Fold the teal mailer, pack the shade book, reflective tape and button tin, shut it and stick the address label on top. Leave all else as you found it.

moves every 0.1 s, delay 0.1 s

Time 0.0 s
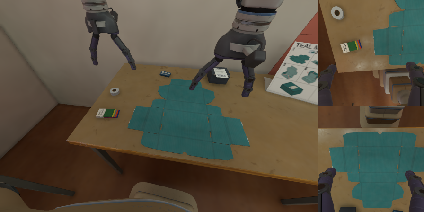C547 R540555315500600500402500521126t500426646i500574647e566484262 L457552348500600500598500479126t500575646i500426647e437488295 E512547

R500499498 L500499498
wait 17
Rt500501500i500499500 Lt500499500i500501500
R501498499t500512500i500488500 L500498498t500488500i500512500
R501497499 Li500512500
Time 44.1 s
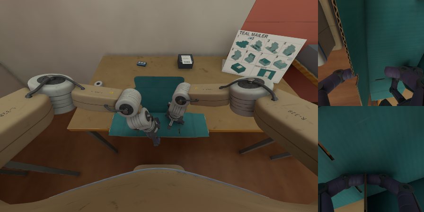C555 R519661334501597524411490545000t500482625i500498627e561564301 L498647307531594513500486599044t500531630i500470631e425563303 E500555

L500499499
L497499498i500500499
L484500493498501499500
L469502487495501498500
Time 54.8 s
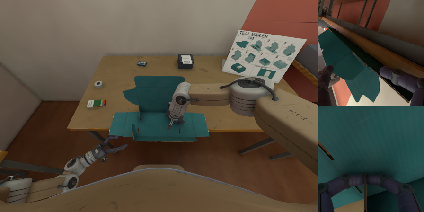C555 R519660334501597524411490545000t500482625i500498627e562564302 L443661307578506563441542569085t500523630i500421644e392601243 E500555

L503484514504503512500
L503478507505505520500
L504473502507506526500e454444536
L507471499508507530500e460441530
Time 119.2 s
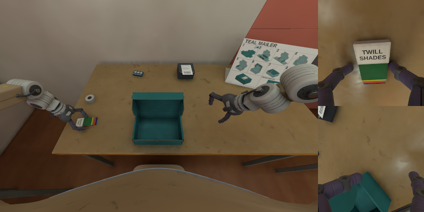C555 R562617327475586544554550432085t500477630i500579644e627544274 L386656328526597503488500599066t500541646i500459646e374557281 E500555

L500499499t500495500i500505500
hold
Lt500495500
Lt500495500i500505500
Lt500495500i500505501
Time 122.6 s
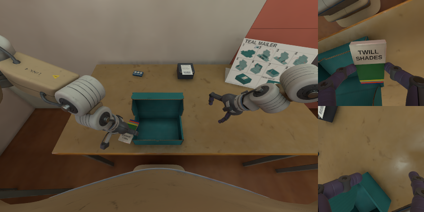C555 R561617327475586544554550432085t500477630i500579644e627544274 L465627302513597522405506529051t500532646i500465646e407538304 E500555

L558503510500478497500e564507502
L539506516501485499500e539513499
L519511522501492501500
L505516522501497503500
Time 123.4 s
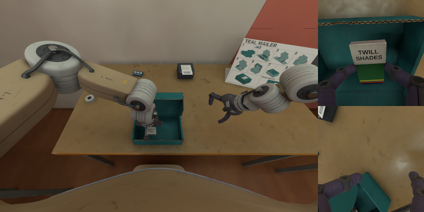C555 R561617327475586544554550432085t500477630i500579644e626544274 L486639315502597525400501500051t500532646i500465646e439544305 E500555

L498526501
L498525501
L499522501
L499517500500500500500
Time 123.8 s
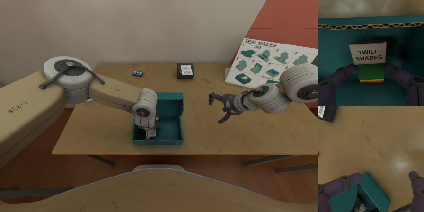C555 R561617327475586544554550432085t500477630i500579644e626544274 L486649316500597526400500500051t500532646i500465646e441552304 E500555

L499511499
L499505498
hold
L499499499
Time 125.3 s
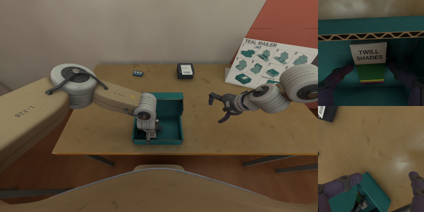C555 R561617327475586544554550432085t500477630i500579644e626544274 L486655316500597526400500500067t500541646i500458646e442556303 E500555

L499471498i500502500e499479505
L499460497500500499500i500503500e496472506
L499455494500501497500i500504500e491469506
L498455488500501495500e487469505
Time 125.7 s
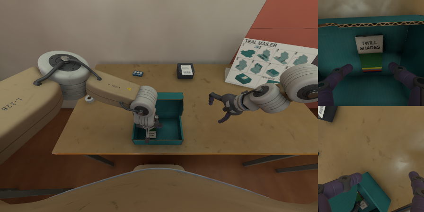C555 R561617327475586544554550432085t500477630i500579644e626544274 L486645315501597526400501501067t500541646i500458646e441549304 E500555

L495461482500502495500e487467504
L485472481499508499500e485472503
L472484487499516504500e479479502
L457495503499524511500
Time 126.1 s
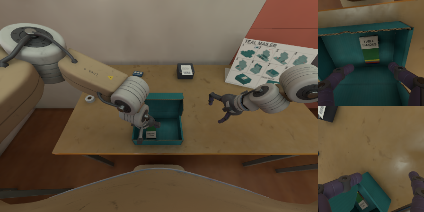C555 R561617327475586544554550432085t500477630i500579644e626544274 L482629309507596526401505509065t500541646i500460646e435536306 E500555

R499498499 L445500518500530515500
L440503526500534518500
L441503527500534518500
L441503526500534519500
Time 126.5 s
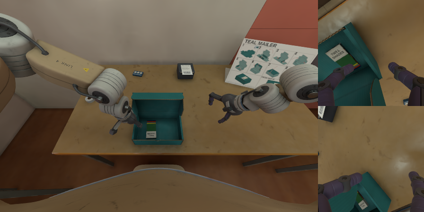C555 R561617327475586544554550432085t500477630i500579644e627544274 L460630317497597525415485550065t500541646i500460646e421532306 E500555

L441503525501534519500
L441503525501534518500e469502493
L441503526501534518500e463508490
L441504525501533518500e460514487
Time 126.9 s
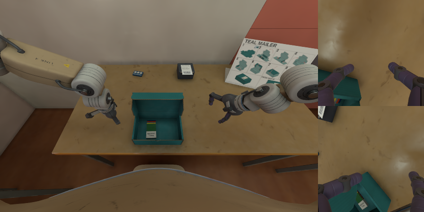C555 R562617327475586544554550432085t500477630i500579644e627544274 L436631328486595529454467582065t500541646i500460646e407530304 E500555

L440504526501534518500e457516484
L440504525501535518500e456515479
L440504525501535519500e457517475
L440503525502535519500e459514471
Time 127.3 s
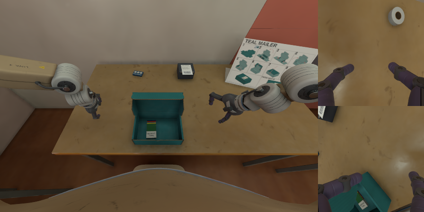C555 R562617327475586544554550432085t500477630i500579644e627544274 L415633338479590537499462592065t500541646i500460646e390535297 E500555

L442502526502534518500e463513469
L444503528501534518500e469514471
L450503531501533519500e481513480
L462501540500533521500e498511497
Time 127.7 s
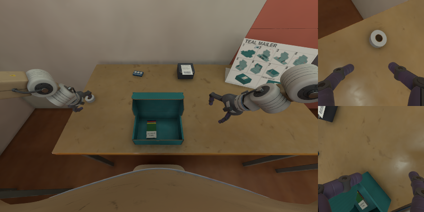C555 R562617327475586544554550432085t500477630i500579644e627544274 L388635351477584549557470577065t500541646i500460646e375541285 E500555

L477500547499531522500e514512513
L492499548498527521500e524513521
L500499542499521518500
L504498525500512511500
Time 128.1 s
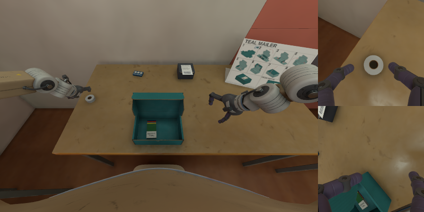C555 R562617327475586544554550432085t500477630i500579644e627544274 L378636370475578557588495547065t500541646i500460646e378546287 E500555

L504498510501505504500
hold
hold
hold
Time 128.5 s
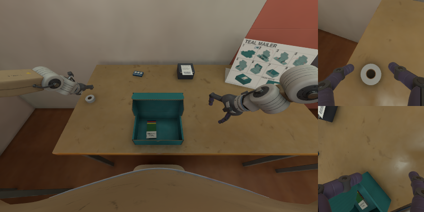C555 R562617327475586544554550432085t500477630i500579644e627544274 L379636374474577559591500540065t500541646i500460646e383547291 E500555

hold
hold
L501498499
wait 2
L499511497t500502500i500498500
L497524495
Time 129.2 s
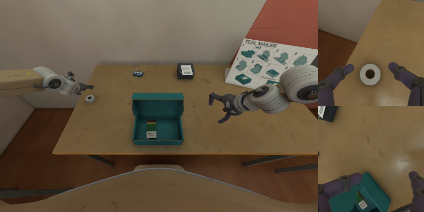C555 R562617327475586544554550432085t500477630i500579644e627544274 L379637375474576559591500540065t500541646i500460646e383547291 E500555

L497530494t500501500
L498528495
L499526496e509525499
L500522497
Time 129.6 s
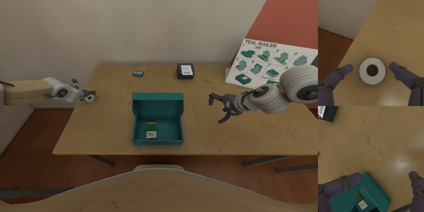C555 R562617327475586544554550432085t500477630i500579644e627544274 L378649373474577559591500540068t500542646i500458646e386555291 E500555

L500516498
L501511499
hold
L500501498
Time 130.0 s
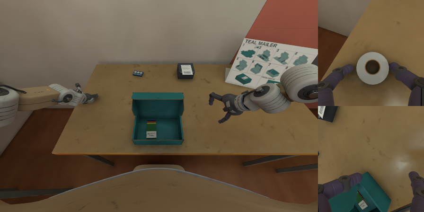C555 R562617327475586544554550432085t500477630i500579644e627544274 L378656373474577559591500540068t500542646i500458646e389562291 E500555

hold
hold
L500498499
hold
L499498499
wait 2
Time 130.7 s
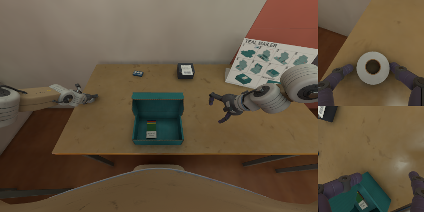C555 R562617327475586544554550432085t500477630i500579644e627544274 L378656373474577559591500540068t500542646i500458646e389562291 E500555

hold
Lt500495500i500505500
hold
Lt500495500i500505500
Lt500495500i500505500
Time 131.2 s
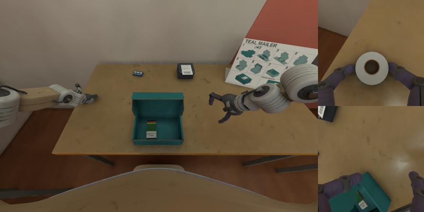C555 R562617327475586544554550432085t500477630i500579644e627544274 L378656373474577559591500540060t500538646i500462646e389562291 E500555

Lt500495500i500505500
Lt500495500i500505500
Lt500497499
Lt500492499i500513498
Lt500487497i500521495
Li500521495
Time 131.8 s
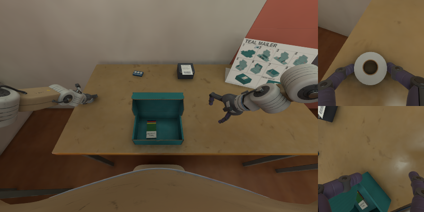C555 R562617327475586544554550432085t500477630i500579644e627544274 L378656373474577559591500540054t500535646i500464647e389562291 E500555

Lt500485497i500522495
hold
hold
L500489498t500486497
L500479499
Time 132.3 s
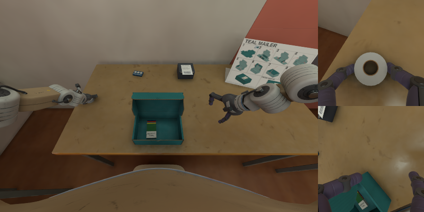C555 R562617327475586544554550432085t500477630i500579644e627544274 L378656373474577559591500540052t500534646i500466646e389562291 E500555

L499469499
L500464499
L499460499
L500464499
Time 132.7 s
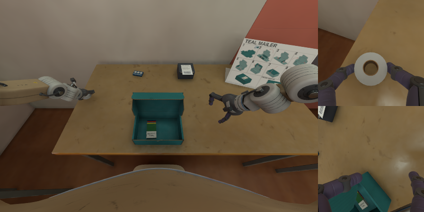C555 R562617327475586544554550432085t500477630i500579644e627544274 L378645373474576559592500540052t500534646i500466646e383554290 E500555

L500477499
L500490499
hold
hold
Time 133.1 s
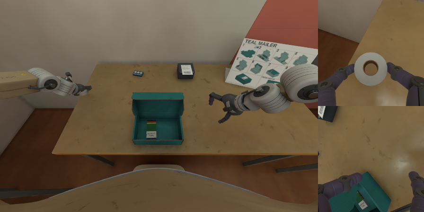C555 R562617327475586544554550432085t500477630i500579644e627544274 L378636373474577559592500540052t500534646i500466646e380548289 E500555

B498498500
B491492500
B481484500
B472476500
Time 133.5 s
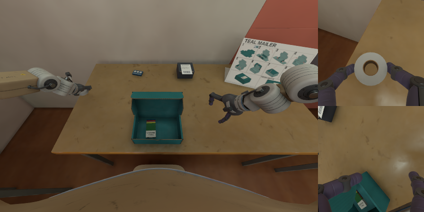C555 R562617326475586544554550432085t500477630i500579644e628544273 L378636372474577559591500540052t500534646i500466646e381548288 E500555

B463469500
B457465501
B453461501
B451459500
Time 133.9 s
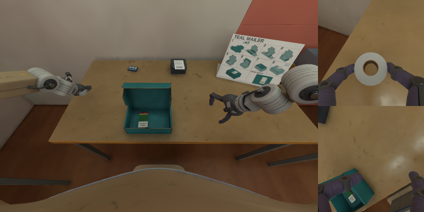C555 R562617326475586544554550432085t500477630i500579644e626544275 L378635372474577559591500540052t500534646i500466646e378547291 E500555

B451460500
B455463500
B461468500
B468473500
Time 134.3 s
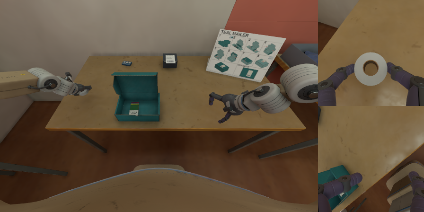C555 R561617327475586544554550432085t500477630i500579644e627544275 L377635373474576559591500540052t500534646i500466646e379548289 E500555

B478482501
B489491500
hold
hold
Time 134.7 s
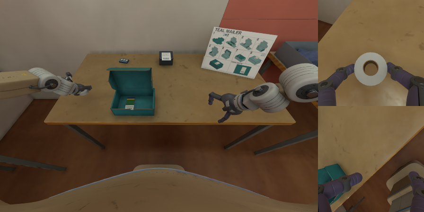C555 R561617328475586544554550432085t500477630i500579644e626544275 L377636374474576559591500540052t500534646i500466646e380548290 E500555

hold
hold
hold
hold
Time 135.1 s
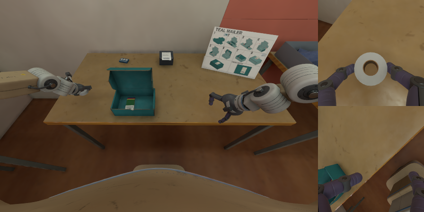C555 R562617327475586544554550432085t500477630i500579644e627544274 L378636373474577559591500540052t500534646i500466646e380548289 E500555

hold
hold
hold
hold
L516495489500504499500
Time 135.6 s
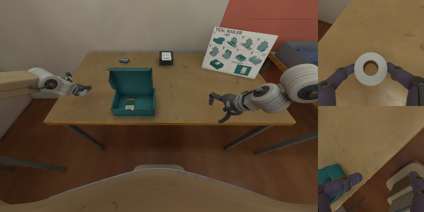C555 R562617327475586544554550432085t500477630i500579644e627544274 L378636373474577559591500540052t500534646i500466646e380548289 E500555

L533493478500508498500
L545490470501511498500
L552490467501513497500
L555490466500513497500
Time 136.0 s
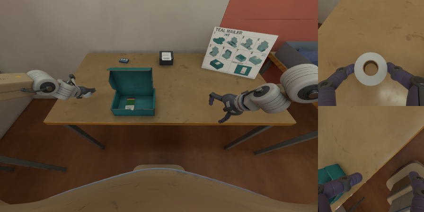C555 R562617327475586544554550432085t500477630i500579644e627544274 L389634366481577561595498531052t500534646i500466646e376545285 E500555

L557490465500513497500
L556489467500513497500
L557490469500513497500
L560492477500511498500e518499519
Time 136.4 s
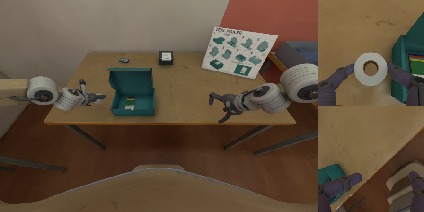C555 R562617327475586544554550432085t500477630i500579644e627544274 L412630352496577564599494514052t500534646i500466646e373544283 E500555

L563495485500509498500e532499529
L565497496500506499500e543503536
L567498502500504499500e554506536
L565498505500503499500
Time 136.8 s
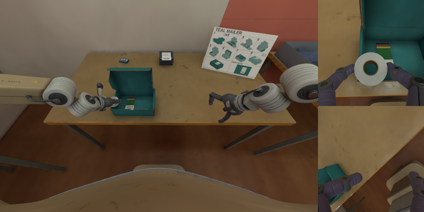C555 R562617327475586544554550432085t500477630i500579644e627544274 L435628346506576564600492501052t500534646i500466646e385544293 E500555

L564498506
L559500508500502500500
L550502513501502501500
L529505519501501502500
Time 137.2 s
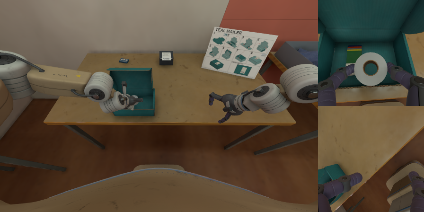C555 R562617327475586544554550432085t500477630i500579644e627544274 L464628349509576564600491497052t500534646i500466646e409547304 E500555

L512509524500500503500
L501514523500499503500
L499519519501499503500
L499523513501499504500
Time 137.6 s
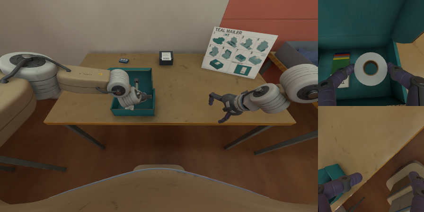C555 R561617327475586544554550432085t500477630i500579644e627544274 L472633358506577564600495497052t500534646i500466646e420550305 E500555

L498526509500499504500
L498527505
L497526503501499501500
L497523502
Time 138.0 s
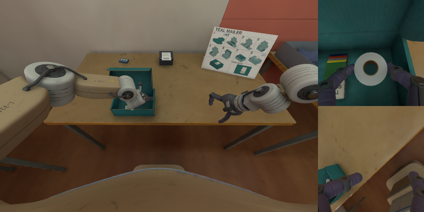C555 R561617327475586544554550432085t500477630i500579644e627544274 L473644363501577564600500499052t500534646i500466646e427557304 E500555

L498521501
L498517500
L499512499
L499505498
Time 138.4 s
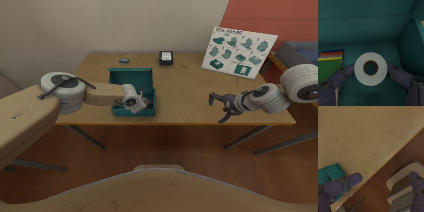C555 R561617327475586544554550432085t500477630i500579644e627544274 L472653364500577564600500500052t500534646i500466646e431563302 E500555

hold
L498499499
hold
Lt500489498i500516497
Lt500496499i500505499
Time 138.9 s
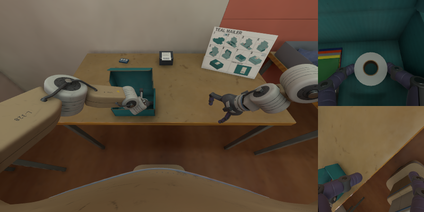C555 R561617327475586544554550432085t500477630i500579644e627544274 L472655364500577564600500499052t500534646i500466646e431564302 E500555

Lt500501500i500499500
Lt500503500i500497500
Lt500505500i500496500
Lt500507500i500494500
Li500496500
Lt500505500
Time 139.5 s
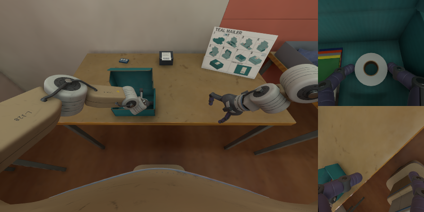C555 R561617327475586544554550432085t500477630i500579644e627544274 L472655364500577564600500499060t500538646i500462646e431564302 E500555

L499496498
L498484498
L498470497500501499500
L498460495500501498500t500498500
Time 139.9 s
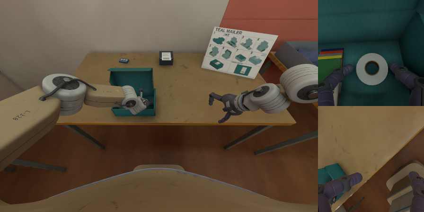C555 R561617327475586544554550432085t500477630i500579644e627544274 L472654363500577564600500499069t500544646i500459646e430562302 E500555

L497455491500501497500
L498457483500501496500
L496463475500501495500t500499500
L486475471500500496500
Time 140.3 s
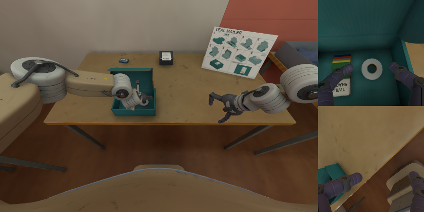C555 R561617327475586544554550432085t500477630i500579644e627544274 L472638361504576565600497498067t500542646i500459646e421552305 E500555

L473484472500498497500
L455494482500496499500
L441500493501493500500
L432504499501492502500
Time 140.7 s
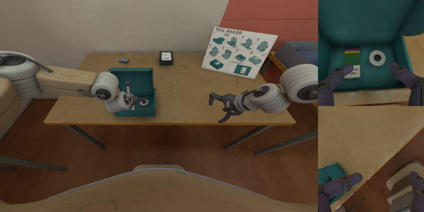C555 R561617327475586544554550432085t500477630i500579644e627544274 L465629350508576565600491498067t500542646i500459646e407548303 E500555

L433504500501492502500
L433503499501492502500
L432503499502491502500
L432503500502491502500
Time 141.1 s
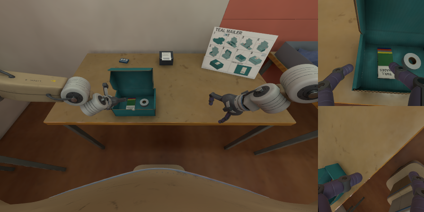C555 R562617327475586544554550432085t500477630i500579644e627544274 L434631350498575567599494511067t500542646i500459646e388546295 E500555

L433503500502492502500
L434503500502492501500e467501467
L432503500502492501500e471501467
L434503499502492502500e478500472
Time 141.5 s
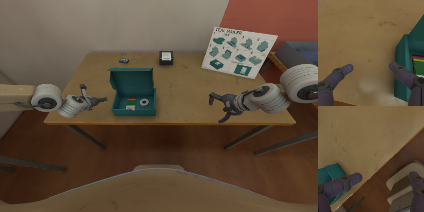C555 R562617327475586544554550432085t500477630i500579644e627544274 L406632351488573568597496523067t500542646i500459646e373545282 E500555

L434502500502492502500e483501475
L434503500502492502500e487502479
L434502500502492502500
L434502500502492502500
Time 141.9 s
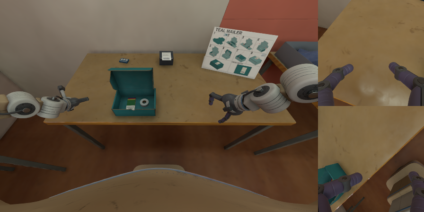C555 R562617327475586544554550432085t500477630i500579644e627544274 L378634351478571567594497534067t500542646i500459646e364545271 E500555

L435503500502492502500e495506489
L435503499501491502500e498508494
L437502499501492502500
L444501500502493502500
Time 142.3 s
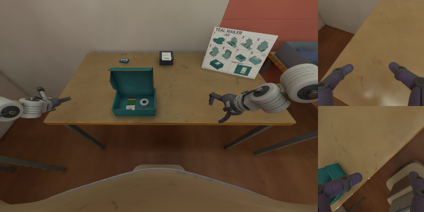C555 R562617327475586544554550432085t500477630i500579644e627544274 L354636352470569566590499543067t500542646i500459646e362547266 E500555

L456500500502494502500
L475499499
L492498499
hold
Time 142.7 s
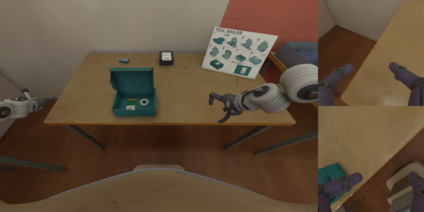C555 R562617327475586544554550432085t500477630i500579644e628544274 L331637352462567564586500551067t500542646i500459646e363550266 E500555

hold
hold
hold
L503499499
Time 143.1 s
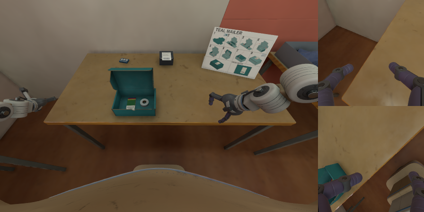C555 R562617327475586544554550432085t500477630i500579644e628544274 L331637352462567564586500551067t500542646i500459646e363550266 E500555

hold
hold
hold
B501502496
B504509485
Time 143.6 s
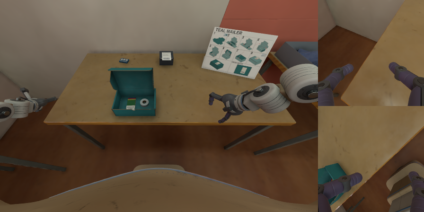C555 R562617327475586544554550432085t500477630i500579644e628544274 L332637352462567564586500551067t500542646i500459646e363550266 E500555

B509518470
B514527455
B519534442
B522539433
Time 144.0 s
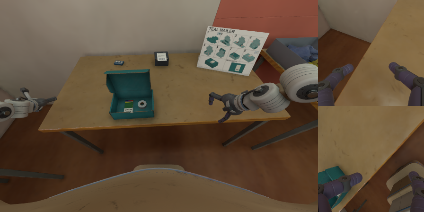C555 R561617327475586544554550432085t500477630i500579644e627544275 L331637352462567564586500551067t500542646i500459646e362550267 E500555

B523542428
B523543426
B522540430
B520536438
